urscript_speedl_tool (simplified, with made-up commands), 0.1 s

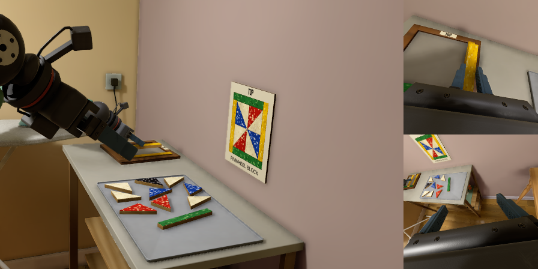R -131 168 625, 52 60 61, 69 12 -71, 110. L -211 465 1669, 70 59 41, 51 -1 -86, 23. Base. Camera 540, 2 24 97, 100 -7 0

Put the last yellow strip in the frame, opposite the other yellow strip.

right: speedl(in_tool([0.000, 0.000, 0.000, 0.00, 0.00, 0.00]), a=5)
right: rq_move(0)
left: speedl(in_tool([0.013, -0.237, 0.033, 0.00, 0.00, 0.00]), a=5)
left: rq_move(223)
set_base([0.000, 0.000, 0.00])
